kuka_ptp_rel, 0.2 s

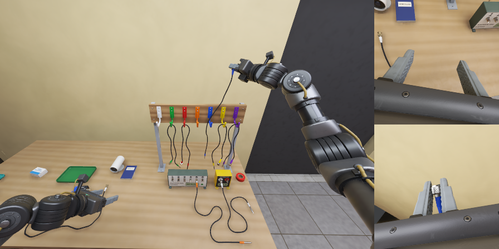R joints 80 24 -30 65 -38 -21 -90, 846 -221 677, 90 43 1, 37 -77 -52, 14. L joints 7 56 -11 126 -57 -38 -93, 492 348 209, 67 -23 -71, -33 -95 0, 75. Torso joints 868. Base. Head 0 31. Camera 140 0 787, 85 0 -52, 0 -100 0

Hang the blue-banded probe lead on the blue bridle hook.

R: PTP_REL {A1 -0.36, A2 0.11, A3 -0.19, A4 0.26, A5 0.20, A6 -0.19, A7 0.19}
R: GRIP(0.0)
L: PTP_REL {A1 -0.29, A2 0.06, A3 0.22, A4 -0.17, A5 0.27, A6 0.24, A7 -0.32}
